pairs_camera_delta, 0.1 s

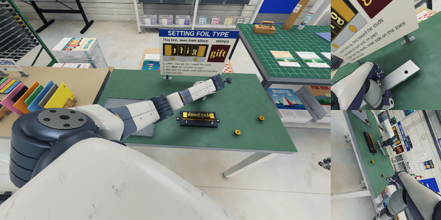R 524 214 388, 34 33 88, -41 -79 45, 96, tips 15 -12 123, 21 106 124, 4 106 125, -13 107 122, -28 104 102. L 222 -97 855, 0 59 81, 31 77 -56, 20, tips 16 -22 107, 17 -70 108, 6 -44 67, -10 -40 59, -21 -39 53. Base. Head 37 54. Camera 649, 0 -59 -81

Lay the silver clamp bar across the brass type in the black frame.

R: position x=+0 y=+1 z=+0 thumb thumb_x=+0 thumb_y=+0 thumb_z=+0 index index_x=+0 index_y=+0 index_z=+0 | L: position x=-1 y=-13 z=-26 rotation rx=+0.0 ry=+0.0 rz=+0.0 grip=-15 thumb thumb_x=+0 thumb_y=-6 thumb_z=-3 index index_x=+1 index_y=+8 index_z=-3 middle middle_x=+0 middle_y=+0 middle_z=-2 ring ring_x=+0 ring_y=-1 ring_z=-2 little little_x=+0 little_y=-1 little_z=-2 | head pan=+0.1 tilt=-0.2
